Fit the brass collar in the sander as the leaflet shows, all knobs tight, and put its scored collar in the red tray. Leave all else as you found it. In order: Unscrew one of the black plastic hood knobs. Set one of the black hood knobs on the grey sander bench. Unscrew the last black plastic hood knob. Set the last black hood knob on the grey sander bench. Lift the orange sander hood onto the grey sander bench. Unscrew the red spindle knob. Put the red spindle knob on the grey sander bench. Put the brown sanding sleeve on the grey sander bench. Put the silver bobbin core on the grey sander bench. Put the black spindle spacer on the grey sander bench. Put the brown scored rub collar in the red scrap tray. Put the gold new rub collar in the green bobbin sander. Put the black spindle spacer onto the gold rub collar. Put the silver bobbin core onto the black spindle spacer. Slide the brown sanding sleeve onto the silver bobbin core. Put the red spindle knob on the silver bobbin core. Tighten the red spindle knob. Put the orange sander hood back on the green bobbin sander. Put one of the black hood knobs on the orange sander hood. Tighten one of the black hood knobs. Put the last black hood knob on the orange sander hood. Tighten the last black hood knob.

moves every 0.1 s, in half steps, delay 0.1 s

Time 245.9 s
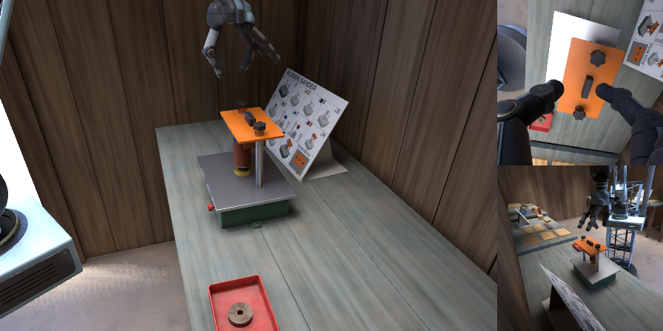C531 R489565487500600500588500547041t500466676i530625657m500531678r470625657e423461400

hold
hold
hold
hold
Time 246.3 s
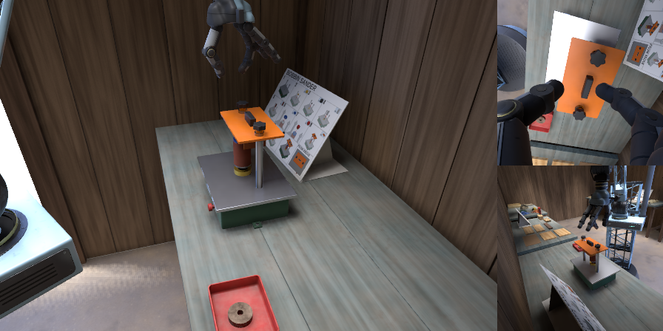C531 R489565487500600500588500547041t500466676i530625657m500531678r470625657e423461400

done
